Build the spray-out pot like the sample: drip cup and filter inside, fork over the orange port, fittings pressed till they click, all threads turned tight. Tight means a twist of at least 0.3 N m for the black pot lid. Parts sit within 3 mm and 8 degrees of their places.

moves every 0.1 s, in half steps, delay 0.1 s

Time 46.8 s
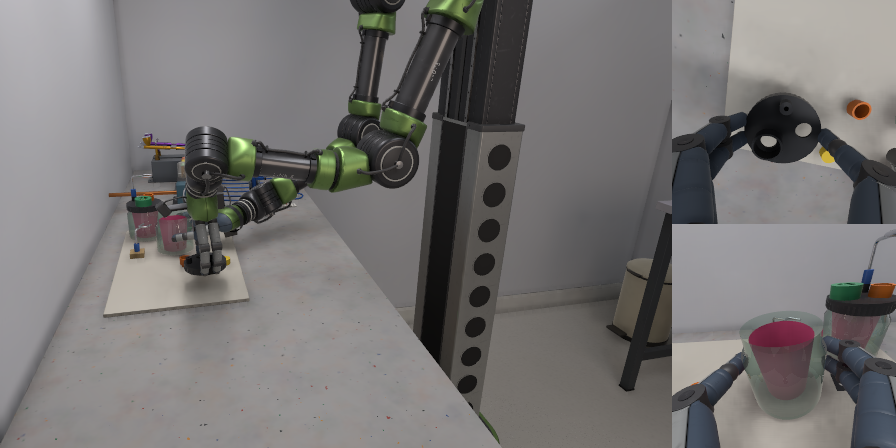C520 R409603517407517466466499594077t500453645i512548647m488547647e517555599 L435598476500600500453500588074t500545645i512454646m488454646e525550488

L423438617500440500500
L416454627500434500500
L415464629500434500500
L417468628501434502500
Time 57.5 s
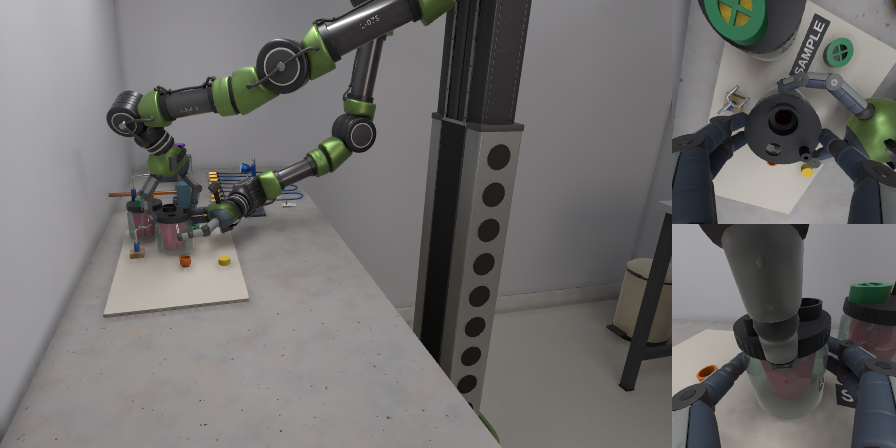C520 R408603518420518443442500581077t500455645i512548647m488549647e513555599 L407591517501600500582500557074t500546645i512454646m488454646e475508503

Rt500518498i500485500m500485500 Lt500481498i500514499m500514499
Rt500506500i500495500m500495500 Lt500494500i500505500m500505500
Rt500499500i500501500m500501500 Lt500501500i500499500m500499500
Rt500498500i500502500m500502500 Lt500502500i500498500m500498500
Rt500497500i500503500m500503500 Lt500503500i500497500m500497500
Rt500496500i500504500m500504500 Lt500504500i500496500m500496500
Lt500506500i500495500m500495500
Rt500495500i500501500m500501500 Lt500504500i500497500m500497500
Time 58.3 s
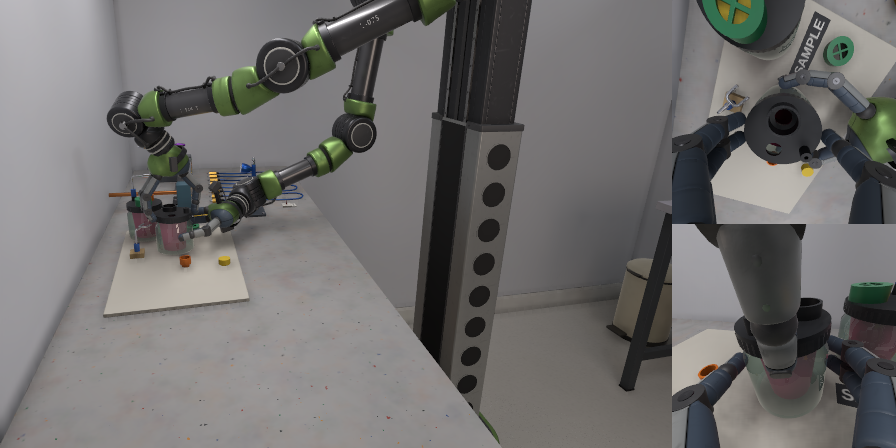C520 R409603518420518443442500581086t500450645i512553647m488554647e513555599 L407591517501600500582500557085t500551645i512449646m488449646e475508503

Ri500499500m500499500
Rm500498500
Rt500499500 L506496500500498500500
L504496499500480500500
L504498499500456500500
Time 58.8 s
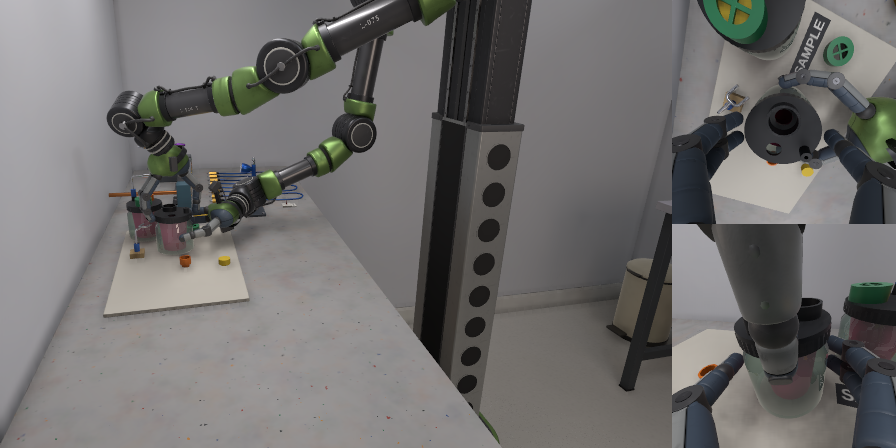C520 R409603518420518443442500581089t500447645i512553647m488553647e513555599 L407591517501600500582500558088t500553645i512448646m488448646e475508503

R502498499500504500500 L504500499499422502500
R502498499500508500500 L504498499499396502500
R502498499500512500500 L504498499499378502500
R505498497499514502500 L504496499502370501500
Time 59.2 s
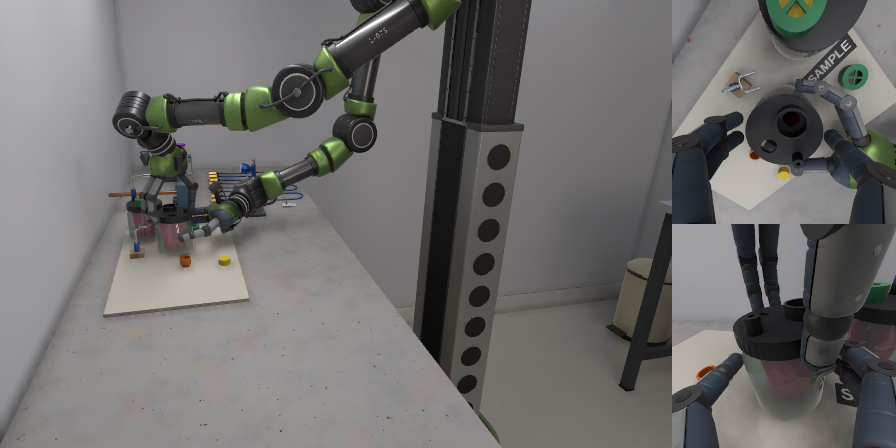C520 R409603518419518445444500583089t500447645i512553647m488552647e514555599 L407591517500600499549501587088t500553645i512448646m488448646e482519501

R505498497499516502500 L506498500502368501500
R505500497500518500500 L506498502502368501500
R502498499500518500500 L504498501502368501500
R502498499500520500500 L501498502501368502500
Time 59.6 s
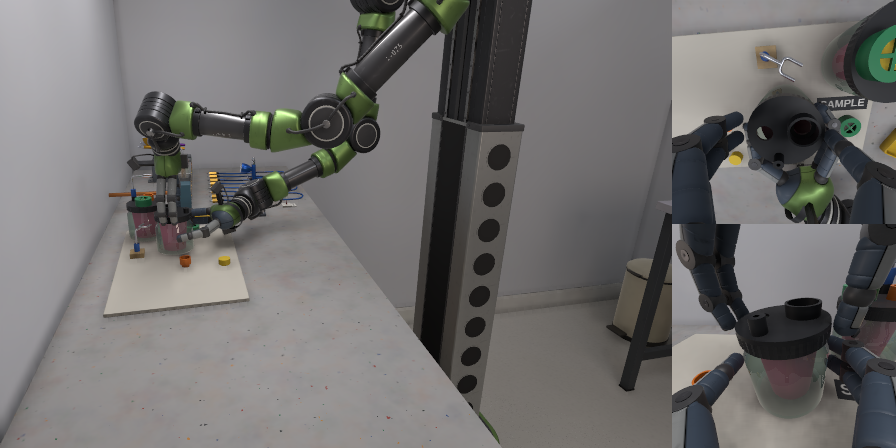C520 R409603518414517452452500588089t500447645i512553647m488552647e516555599 L407591517501600499476501597088t500553645i512448646m488448646e496534500

R502498499500518500500 L501498502501368502500
R502498499500518500500 L501498502501372502500
R503500497500514500500 L501498502501390502500
R502500499500512500500 L501498502501414502500
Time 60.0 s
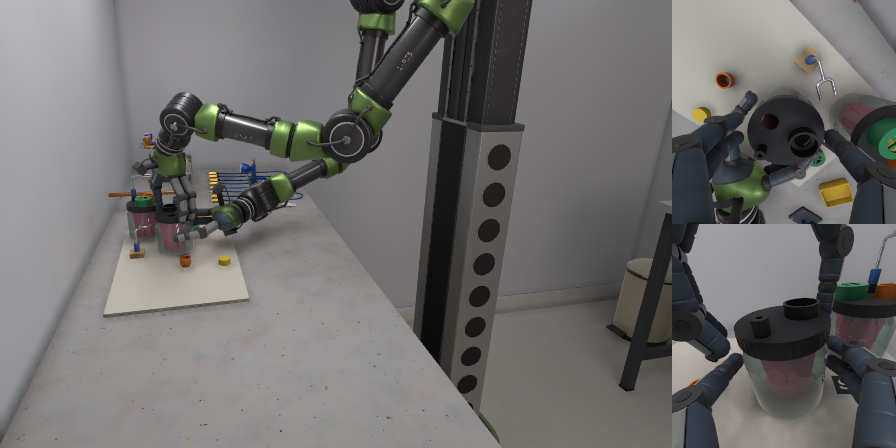C520 R409602518409517462461500592089t500447645i512552647m488552647e517555600 L407591517501600500417501556088t500553645i512448646m488448646e507541502

R502500499500508500500 L501498502499446502500
hold
hold
hold
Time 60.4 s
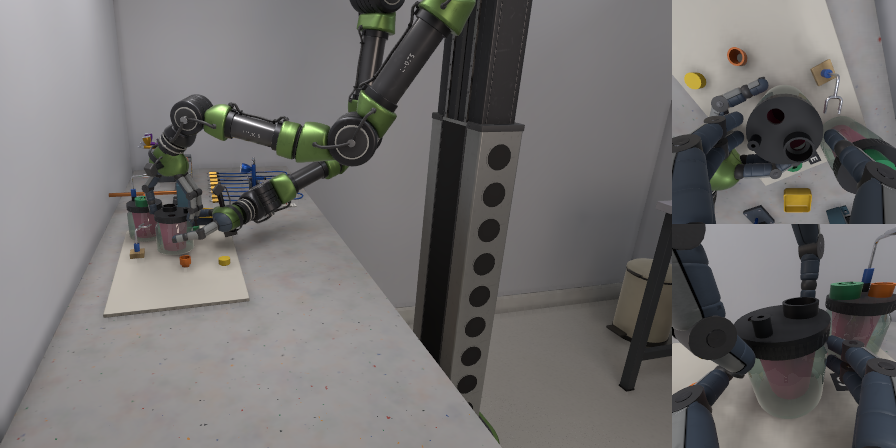C520 R409603518408518466465500594089t500447645i512552647m488552647e517556599 L407591517500600500404500528088t500553645i512448646m488448646e510543504

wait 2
Rt500505500i500495500m500495500 Lt500494500i500505500m500505500
hold
Rt500505500m500495500 Lt500494500i500506500m500505500
Rt500505500i500501500m500501500 Lt500499500i500505500m500505500
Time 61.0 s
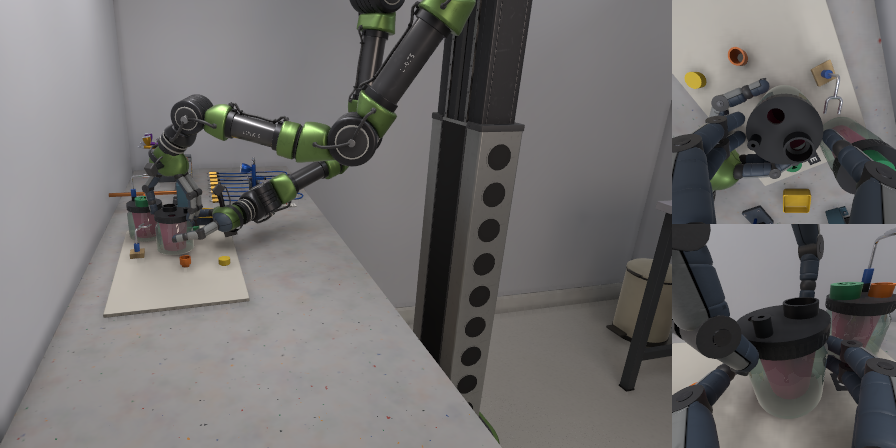C520 R409603518408518466465500594083t500450645i512550647m488550647e517556599 L407591517500600500404500527082t500550645i512451646m488451646e510543504

Rt500505500i500501500m500501500 Li500505500m500505500
Ri500496500m500496500 Li500501500m500501500
Rt500512499i500489500m500489500 Lt500489500i500506500m500505500
Rt500520498i500482499m500481499 Lt500480499i500512500m500511500
Rt500523497i500481499m500481499 Lt500474497i500518499m500518499
Rt500524496i500480498m500480498
L502498499500510500500t500475496i500520498m500519498
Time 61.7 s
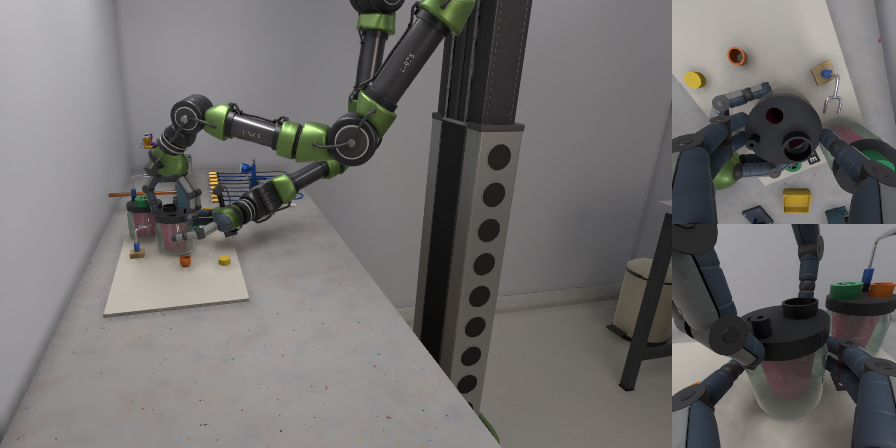C520 R409603518408518466465500594077t500454645i512548647m488548647e517556599 L407591517500600500404500527075t500546645i512454647m488454647e510543504

L502498499500530500500
R502498501500498500500 L502498499500560500500
R502498501500494500500 L504498499500592500500t500476497
R501498502500490500500 L504500499500616500500
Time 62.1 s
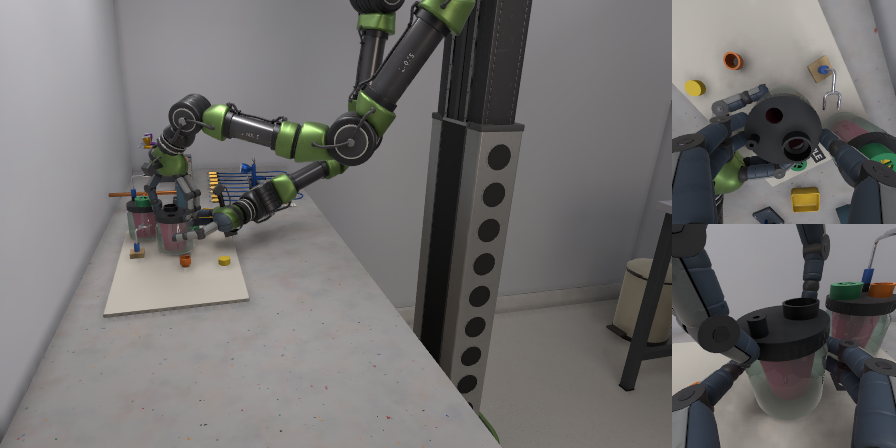C520 R409603518408518466465500594076t500454645i512548646m488547646e517556599 L407591517500600500409500540074t500546645i512454646m488454647e509543503

R501498502500488500500 L502500499502628501500
R499498502500486500500 L502498501502632501500
R499498502500484500500 L502498501502634499500
R501498504500482500500 L502498501502634499500
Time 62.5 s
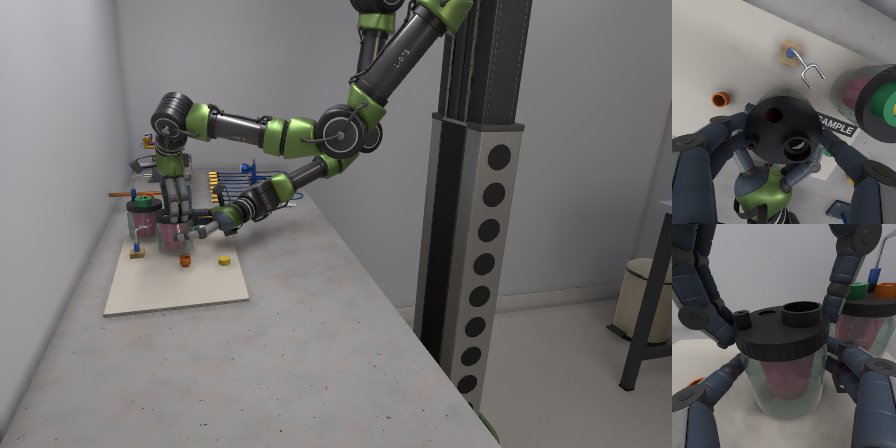C520 R409603518410518460460500592076t500454645i512547646m488547646e517555599 L407591517500600499454501589074t500546645i512454646m488454647e502538500

R501498504500480500500 L502498501502634499500
R501498502500480500500 L504498499502634499500
R501498502500482500500 L504498499501634498500
R503498503500484500500 L504498499501622498500
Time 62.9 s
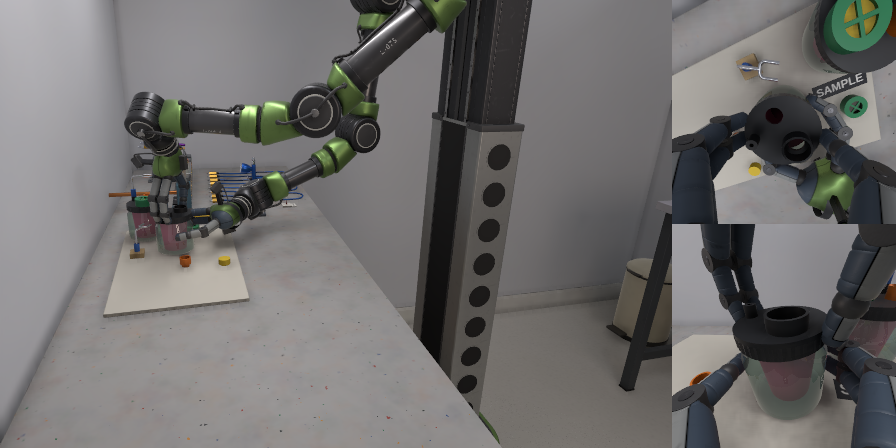C520 R409603518415518451450500587076t500454645i512547646m488547646e515555599 L407591517500600500527500596074t500546645i512454646m488455647e489527500

R504498501500486500500 L506498500501602498500
R506500502500488500500 L506498500501572498500
L509498498500542500500
hold
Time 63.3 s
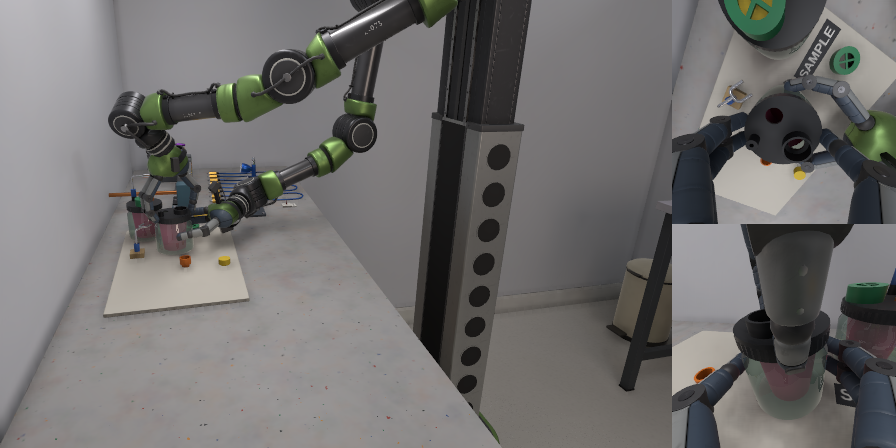C520 R408603518419518445444500583076t500454645i512548646m488548646e513555599 L407591517500600500577500564074t500546645i512454646m488455646e477511503

hold
hold
R504498499
Rt500518498i500485499m500485499 Lt500482498i500515499m500515499
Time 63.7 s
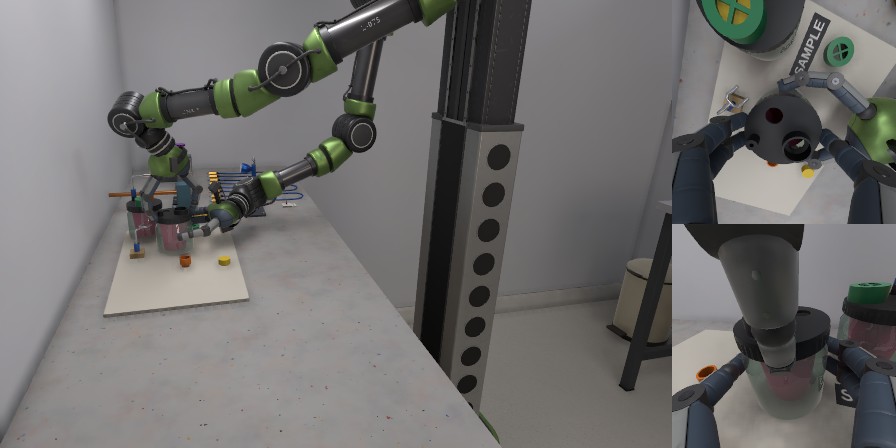C520 R408603518420518443442500582076t500454645i512548646m488548646e513555599 L407591517500600500582500557074t500546645i512454646m488455646e476510503

Rt500506500i500495500m500495500 Lt500494500i500505500m500505500
Rt500499500i500501500m500501500 Lt500501500i500499500m500499500
Rt500498500i500502500m500502500 Lt500502500i500498500m500498500
Rt500497500i500503500m500503500 Lt500503500i500497500m500497500
Rt500496500i500504500m500504500 Lt500504500i500496500m500496500
Rt500493500i500504500m500504500 Lt500506500i500494500m500495500
Rt500495500i500502500m500502500 Lt500504500i500497500m500497500
Ri500499500m500499500
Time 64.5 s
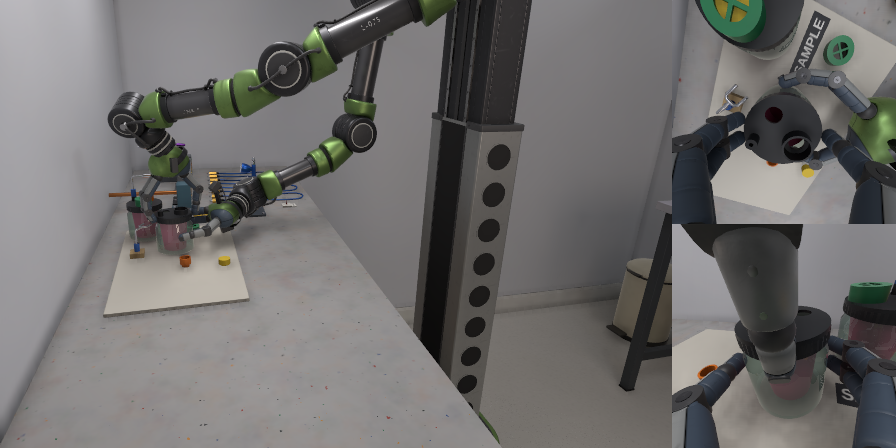C520 R409603518420518443442500582087t500449645i512553646m488553646e513555599 L407591517500600500582500557085t500551645i512449646m488450647e476510503

Rm500499500
L504496501500496500500
L504496501500480500500
L504496499500456500500
R502498499500504500500 L504498499500422500500
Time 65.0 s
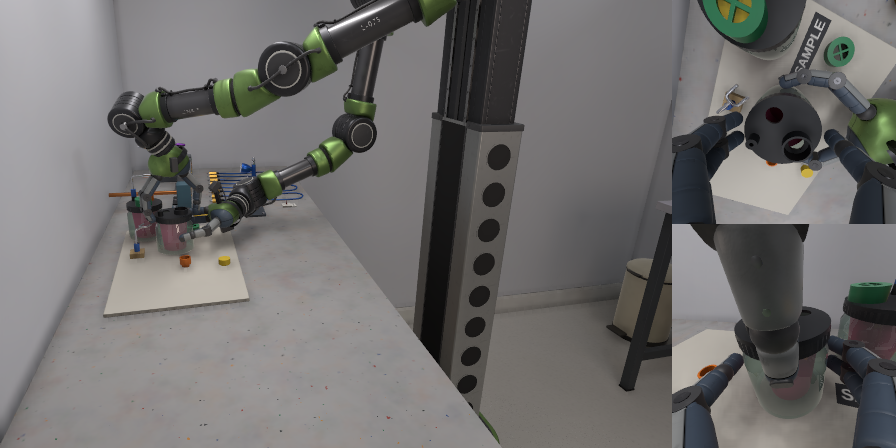C520 R409603518420518443442500582089t500446645i512552646m488553646e513555599 L407591517500600500580500559088t500553645i512448646m488448647e476510503

R502498499500508500500 L504500499500396500500
R505498497500512500500 L504498499500378500500
R505498497499514502500 L504498499502370501500
R505498497499516502500 L504498499502368501500
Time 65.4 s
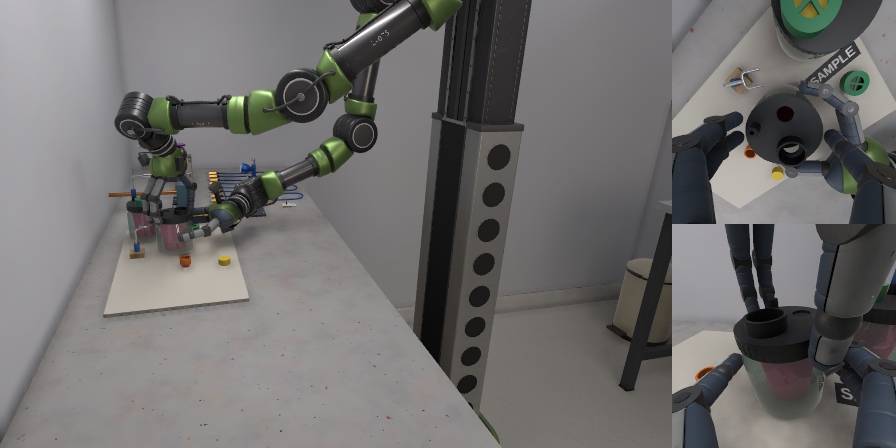C520 R409602518418518446445500584089t500446645i512552646m488553646e514555599 L407591517500600499541501591088t500553645i512448646m488448647e486524500

R502500499500518500500 L504498501502368501500
R503498497500518500500 L504498501502368501500
R502498499500518500500 L502498501502368501500
R502498499500518500500 L501498502499368502500
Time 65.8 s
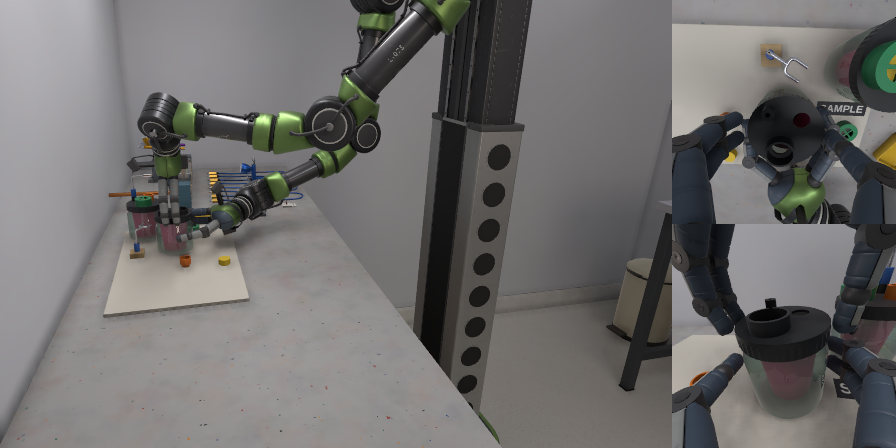C520 R409603518413517454453500588089t500446645i512552646m488553646e516555599 L407591517501600500467501594088t500553645i512448646m488448647e499536500

R502498499500516500500 L501498502499372502500
R502500499500514500500 L501498502501390502500
R504500499500512500500 L501498502501414502500
R504500499500508500500 L501498502501446502500
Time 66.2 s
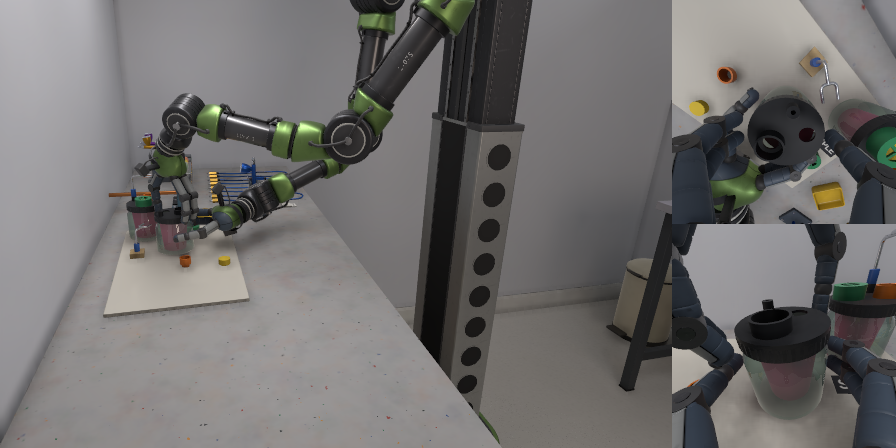C520 R409602518409517463462500592089t500446645i512552646m488553646e517555599 L407591517501600500413501549088t500553645i512448646m488448647e508542502

L501498502
hold
hold
hold
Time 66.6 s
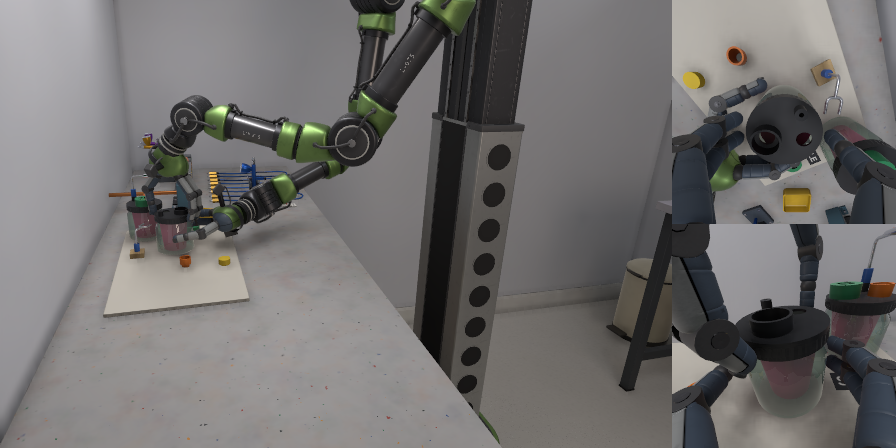C520 R409603518408518466465500594089t500446645i512552646m488553646e517556599 L407591517500600501404500527088t500553645i512448646m488448647e510543504

hold
hold
hold
L504498499
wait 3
Rt500506500i500495500m500495500 Lt500494500i500505500m500504500
Ri500494500m500494500 Lm500505500
Rt500507500i500494500m500494500 Lt500494500i500505500m500505500
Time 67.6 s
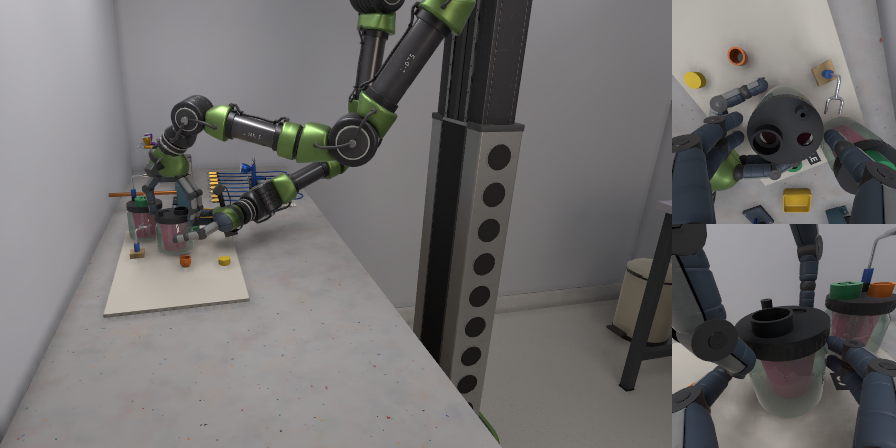C520 R409603518408518466465500594088t500447645i512552646m488552646e517556599 L407591517500600501404500527087t500553645i512448646m488449647e510543504

Rt500506500i500500501m500500501 Lt500499500i500505500m500505500
Rt500506501i500496501m500496501 Li500505500m500505500
Rt500514500i500488500m500489500 Li500505500m500505500
Rt500522498i500480499m500480499 Li500501500m500499500
Rt500523497i500479499m500479499 Lt500489500i500505500m500505500
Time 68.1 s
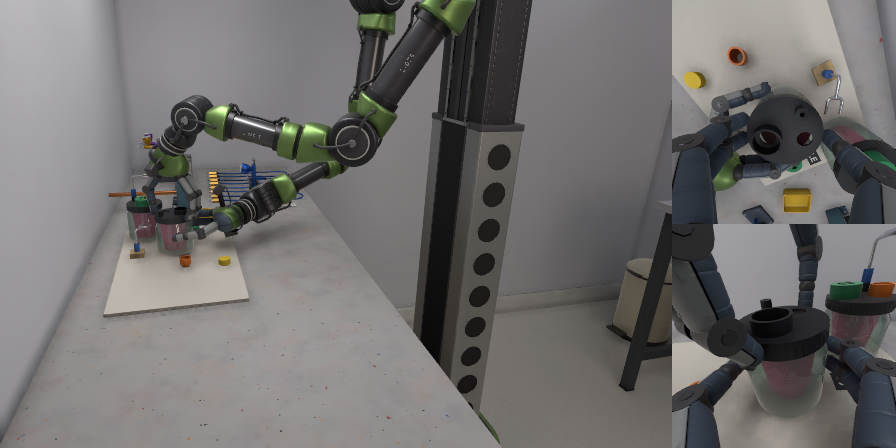C520 R409603518408518466465500594079t500453645i512549647m488549647e517556599 L407591517500600501404500527078t500550645i512455646m488455647e510543504

Rt500524497 Lt500480499i500512499m500512499
Ri500480498m500480498 Lt500474497i500518498m500519498
L502500499500502500500
L502500501498518499500t500475497i500520498m500520498
L504500501498540499500
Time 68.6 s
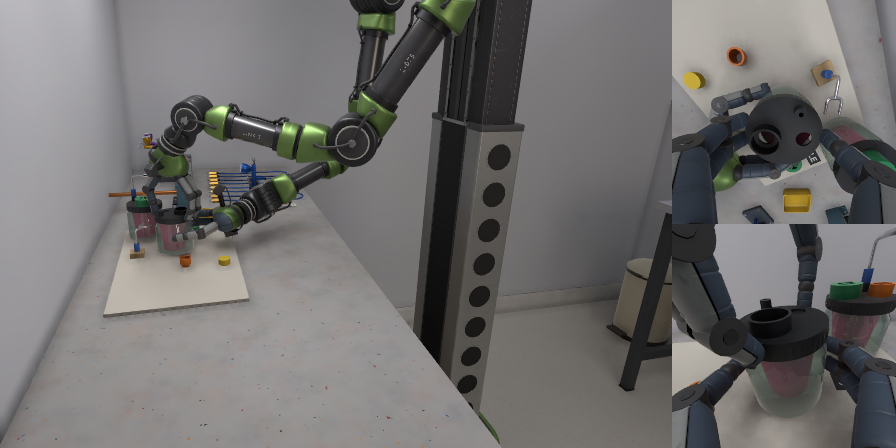C520 R409603518408518466465500594077t500454645i512548647m488548646e518556599 L407591517500600501404500528074t500547645i512455646m488455646e510543504

L504500501498570499500
L504500501500594500500
R500500500 L504500501500610500500
R500502500 L502500501502616501500
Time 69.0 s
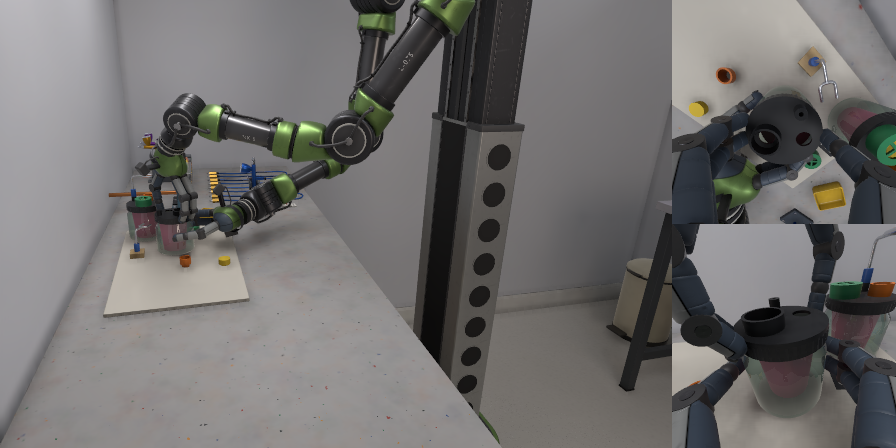C520 R409603518408518466465500594077t500454645i512548646m488548646e518556599 L407591517500600499422501563074t500547645i512455646m488455646e508542502

L502500501502620499500
L502498501502620499500
L504498501500620500500
L504498501500616500500
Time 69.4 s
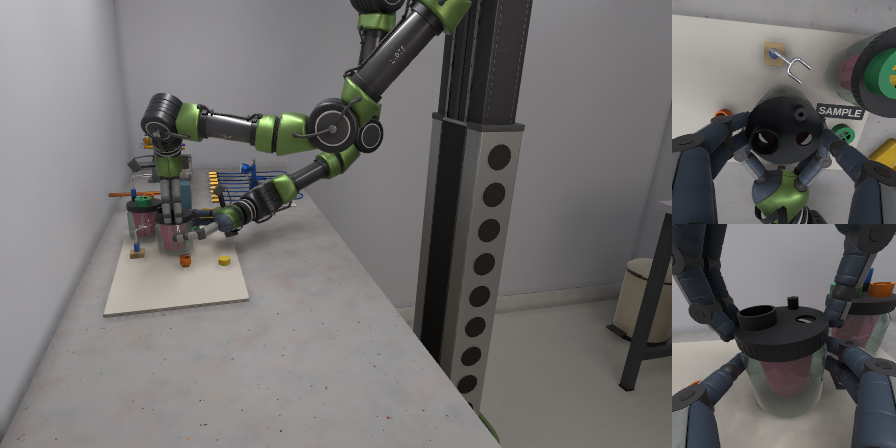C520 R409603518408517466465500594077t500454645i512548646m488548646e517555599 L407591517500600500479500598074t500547645i512455646m488455646e499536500

L504498501500600500500
L504498501501582498500
L504498501501564498500
L504498501500552500500
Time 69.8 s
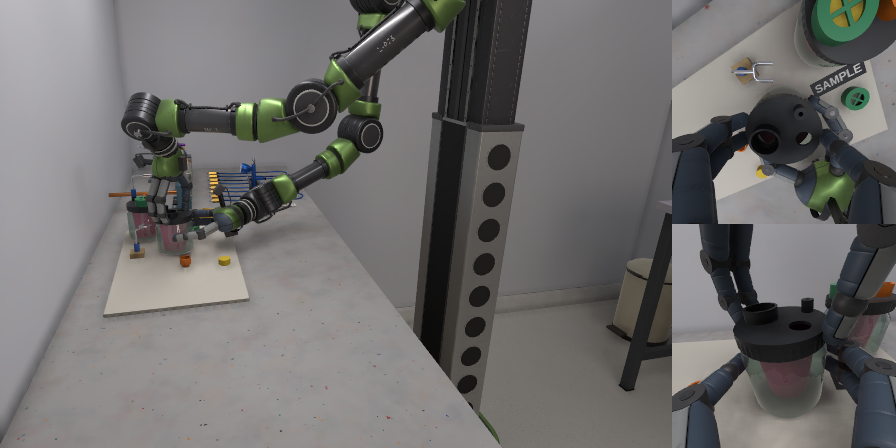C520 R409603518408517466465500594077t500454645i512548646m488548646e517556599 L407591517500600500533500594074t500547645i512455646m488455646e488527500

L504498501500542500500
L504498501500536500500
L504498501500526500500
L504498501500518500500
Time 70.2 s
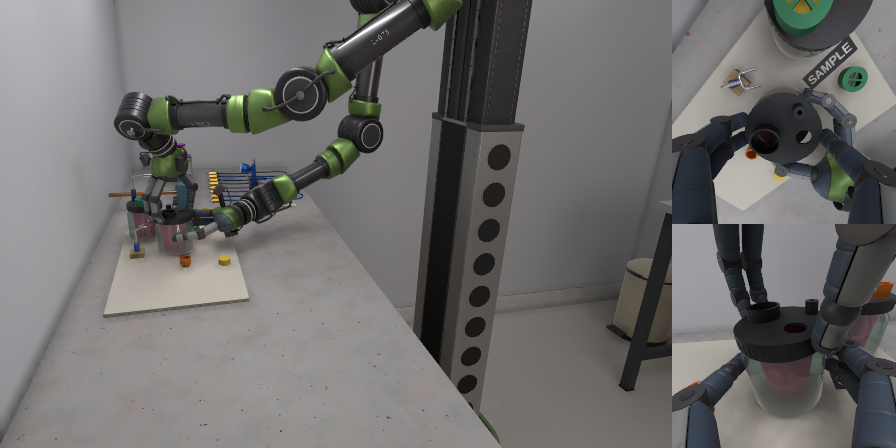C520 R409603518407517467466500594077t500454645i512548646m488548646e518556599 L407591517500600500554500584074t500546645i512455646m488455646e483521501

L504498499500514500500
L504498499500512500500
L504498499500510500500
L504498501498510499500
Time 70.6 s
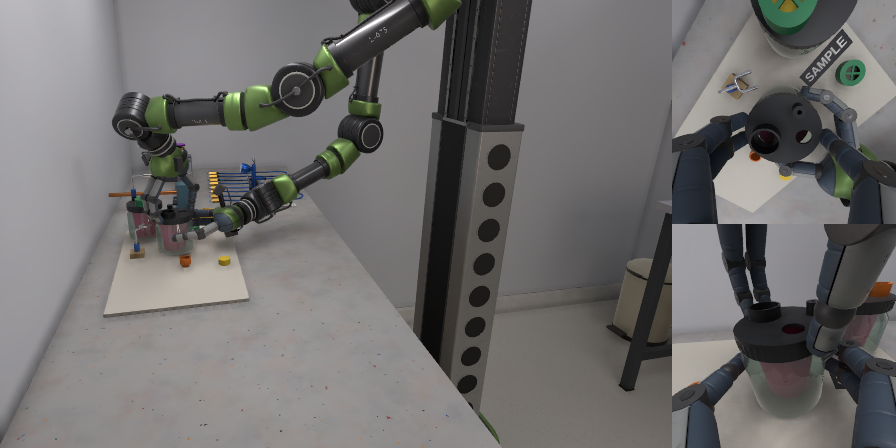C520 R409603518407518467466500594077t500454645i512548646m488548646e518556599 L407591517500600501560499580074t500546645i512455646m488455646e482519501

L504498501498510499500
L504498499499510502500
R502498501500500500500 L502498499500498500500
hold
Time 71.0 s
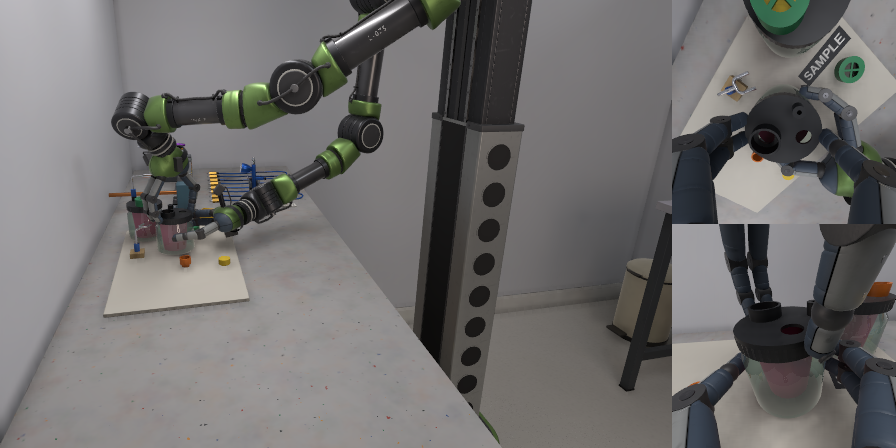C520 R409603518407518467467500594077t500454645i512548646m488548646e518556599 L407591517500600500563500577074t500546645i512455646m488455646e481518501

hold
hold
hold
Lt500482498i500516499m500515499
L504498499t500494500i500505500m500505500
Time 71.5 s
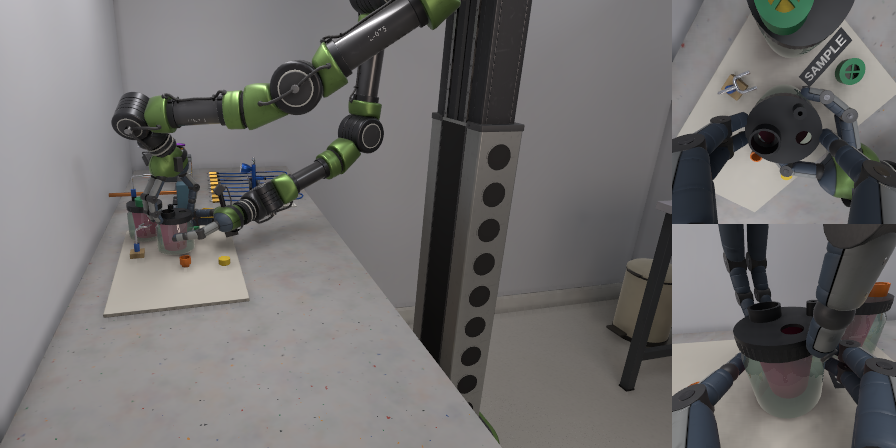C520 R409603518407518468467500594077t500454645i512548646m488548646e518556600 L407591517501600500561500579074t500546645i512455646m488455646e481518501

Lt500501500i500499500m500499500
Lt500502500i500498500m500498500
Lt500503500i500497500m500497500
Lt500504500i500496500m500496500
Lt500505500i500494500m500495500
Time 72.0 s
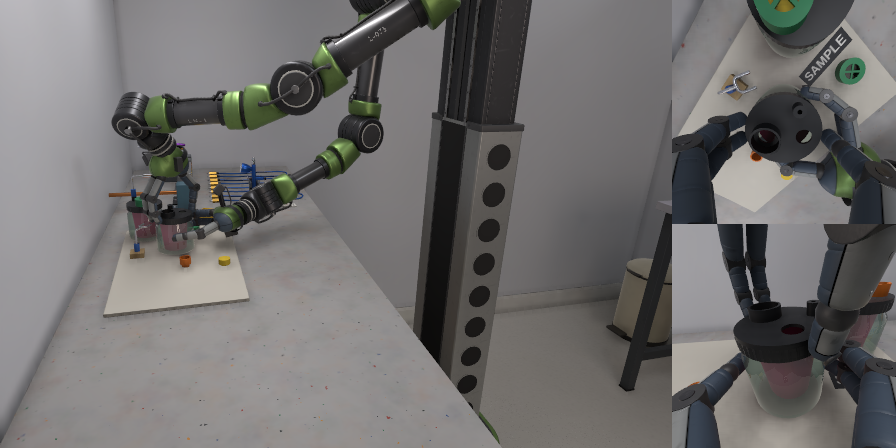C520 R409603518407518467467500594077t500454645i512548646m488548646e518556600 L407591517501600500561500579080t500550645i512452646m488452647e481518501

Lt500503500i500496500
Li500498500
hold
L502498501500498500500
R502500499 L502498501499482502500
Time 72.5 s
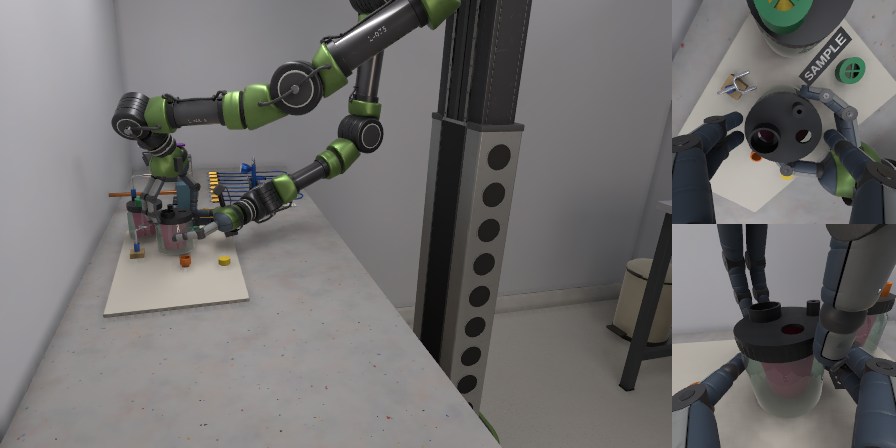C520 R409603518407518467467500594077t500454645i512548646m488548646e518556600 L407591517501600500562499579088t500553645i512448647m488448647e481518501

R502502499 L502498501499462502500
L504498499499434502500
L504498499499410502500
L504498499499394502500
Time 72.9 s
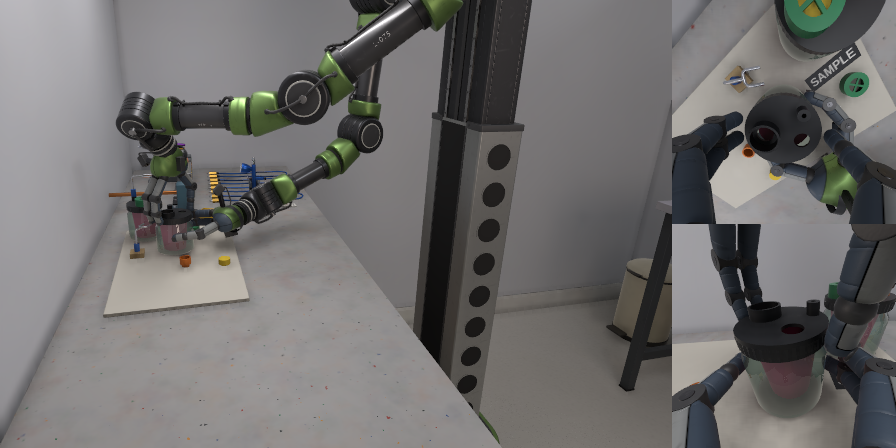C520 R409603518407517467467500594077t500454645i512548646m488548646e517556599 L407591517500600499534501594088t500553645i512448647m488448647e487526500

L504498501502388501500
L504498501502388501500
L504498501502390501500
L504498501499404502500
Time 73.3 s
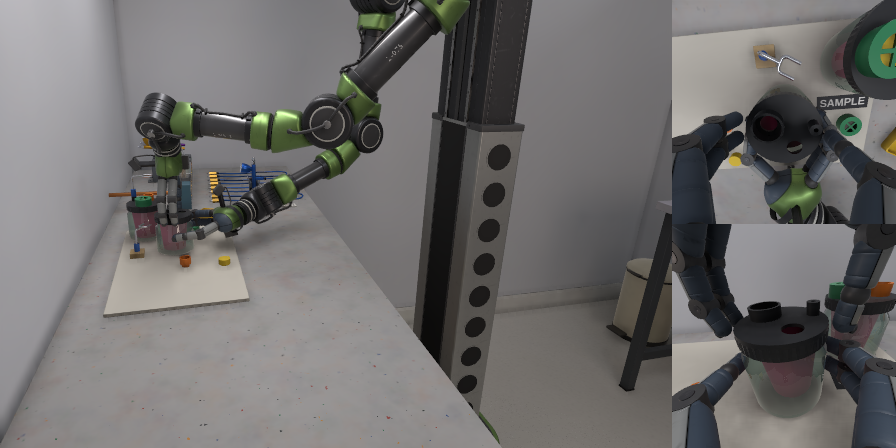C520 R409603518407517467467500594077t500454645i512548646m488548646e517556599 L407591517500600499479501598088t500553645i512448647m488448647e496534500

L503496503499424502500
L501480502499454502500
L502464501
L502458499500492500500
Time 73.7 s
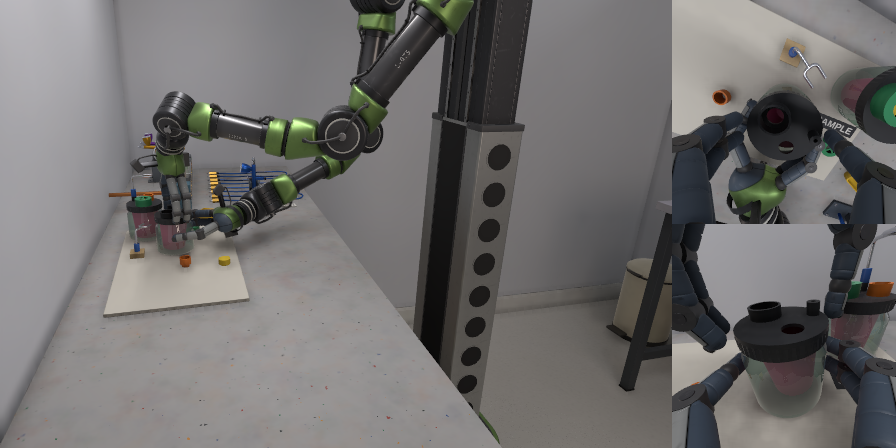C520 R409603518407517467467500594077t500454645i512548646m488548646e517556599 L408590517500600499442501582088t500553645i512448647m488448647e504540501

L502462499
L502474501
hold
L502494501
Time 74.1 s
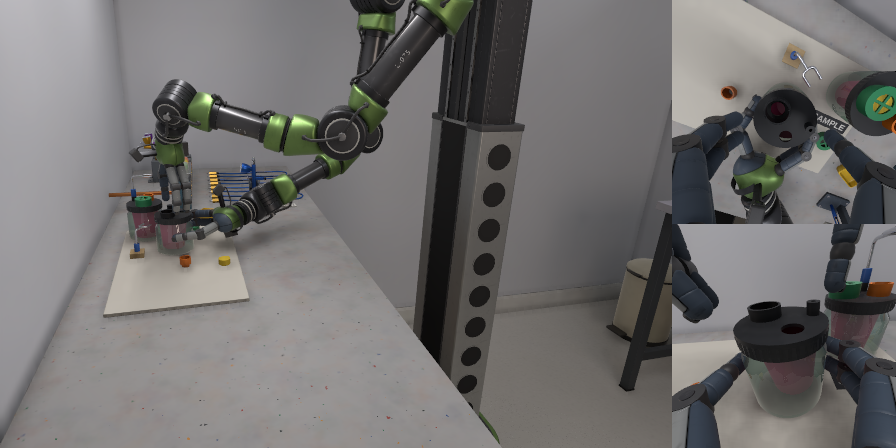C520 R409603518407517467467500594077t500454645i512548646m488548646e517556599 L408584517500600499440501580088t500553645i512448647m488448647e504540501

hold
hold
L507480490500494500500t500490500i500509500m500509500
L514466475502484501500t500487500i500512500m500512500
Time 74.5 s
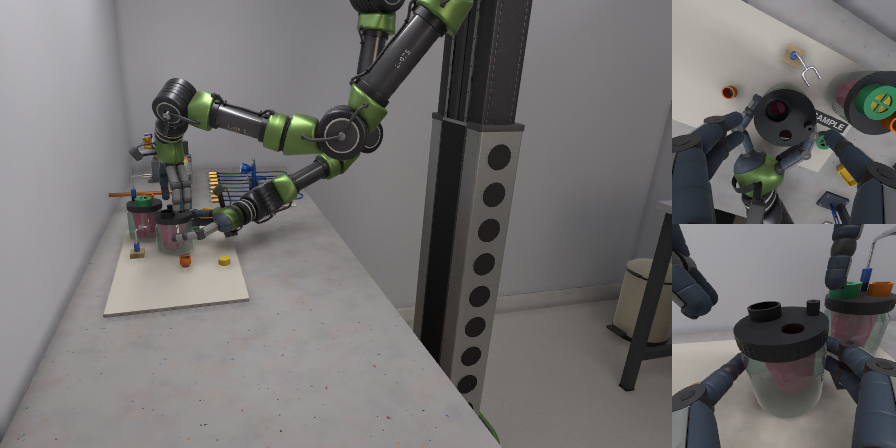C520 R409603518407517467467500594077t500454645i512548646m488548646e517556599 L408584517500600499441501580088t500553645i512448647m488448647e504540501

L529470444502464501500t500487500i500512500m500512500
L544490415500446500500t500487500i500512500m500512500
L556526398500434500500t500488500i500512500m500512500
L557558394500432500500t500488500i500512500m500512500
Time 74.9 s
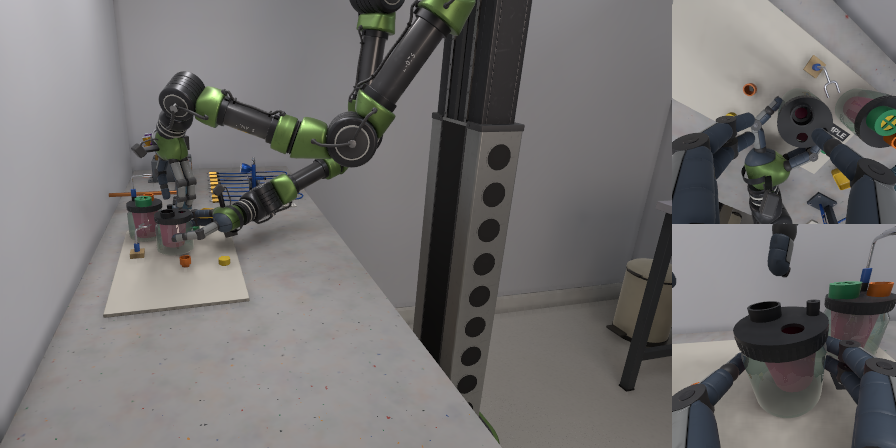C520 R409603518407517467467500594077t500454645i512548646m488548646e517556599 L412580508500600500425500566058t500537645i512462647m488462647e508543499

L546590418500446500500t500498500i500502500m500502500
L529606446500466500500t500491499i500507499m500507499
L514600473498482499500t500500501i500501500m500501500
L508584488t500491499i500507499m500507499
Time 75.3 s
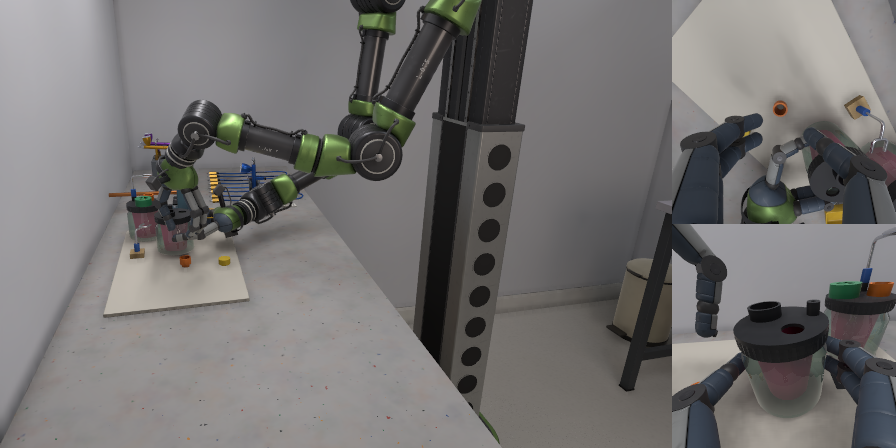C520 R409603517407517467467500594077t500454645i512548646m488548646e517556599 L419594495500600501409500542041t500528645i512470646m488470646e520548496

L505552497t500500501i500502500m500502500
L504526501t500494498i500505499m500505499
L504508501499500502500t500503501i500500501m500500501
L502500501
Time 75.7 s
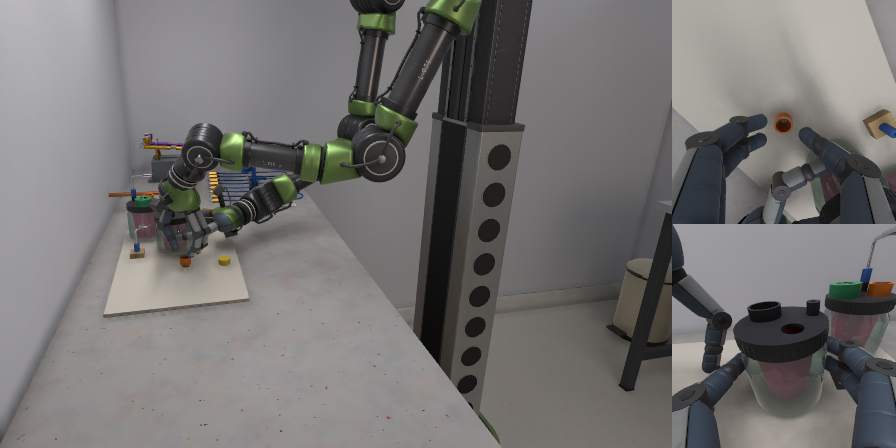C520 R409603518407517467467500594077t500454645i512548646m488548646e517555599 L419603494501600500408501540033t500524645i512474646m488475646e521549496

Lt500504501i500499501
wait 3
L499498502
hold
hold
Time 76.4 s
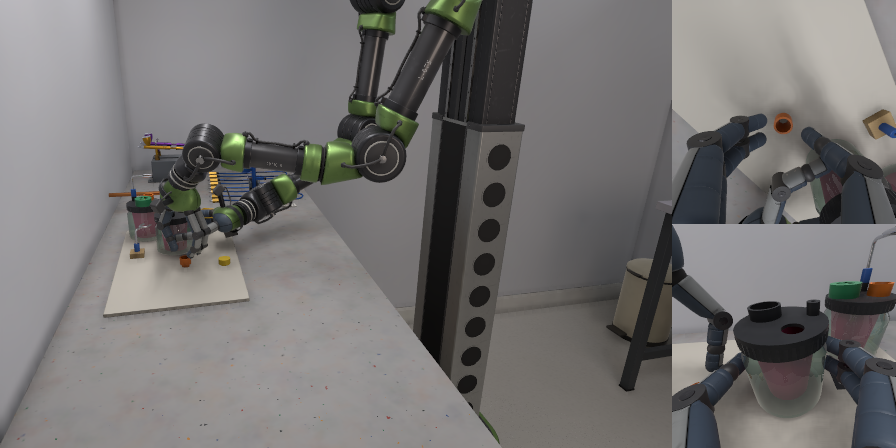C520 R409603518407517467467500594077t500454645i512548646m488548646e517555599 L419603494500600500408500540037t500528646i512473647m488474647e522549496

hold
L500510500t500496500i500505500m500505500
L500520500t500495500m500506500
L500526500t500495500i500506500
L502522501t500495500i500506500m500506500
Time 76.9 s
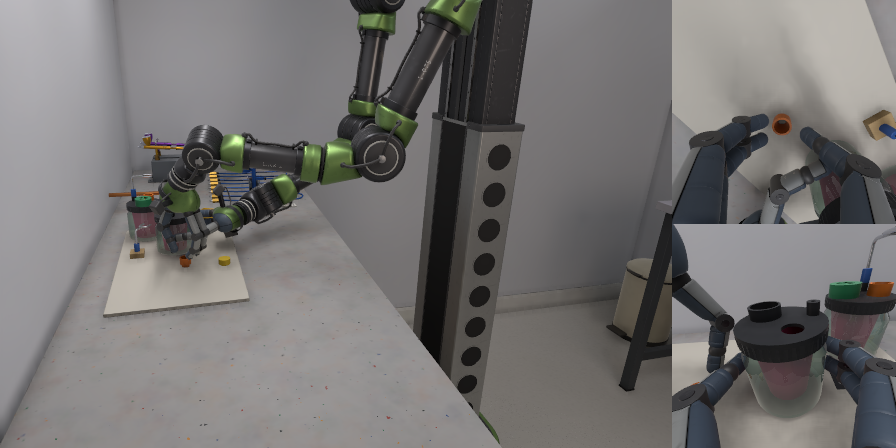C520 R409603518407517467467500594077t500454645i512548646m488548646e517555599 L419605494500600500408500540032t500525646i512476647m488477647e521549496

L502514501t500495500i500506500m500506500
Lt500495500i500506500m500506500
Lt500495500i500506500m500506500
Lt500495500i500506500m500506500
